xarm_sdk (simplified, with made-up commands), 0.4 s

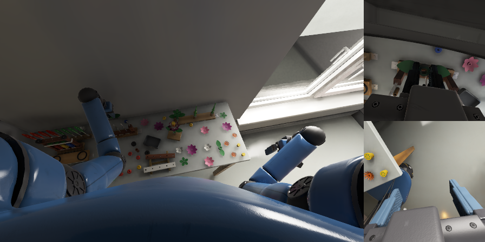R 328 -480 137, 0 0 -100, 0 -100 0, 94. L 500 441 141, 13 4 -99, 24 -97 -1, 21. Base. Head 3 62. Camera 95 3 869, 47 2 -88, 5 -100 0
right.set_servo_cartesian([327.8, -479.6, 137.0, 180.0, 0.0, 0.0])
right.set_gripper_position(850)
left.set_servo_cartesian([500.3, 440.7, 141.3, -179.7, -7.9, 13.7])
left.set_gripper_position(190)
base.move(0.0, 0.0, 0.0)
head.move(2.9, 61.7)

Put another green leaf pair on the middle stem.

right.set_servo_cartesian([327.9, -479.4, 137.1, 180.0, 0.0, 0.0])
left.set_servo_cartesian([515.9, 343.1, 164.0, -180.0, -7.7, 13.7])
left.set_gripper_position(154)
base.move(0.0, -0.1, 0.0)
head.move(2.8, 61.7)
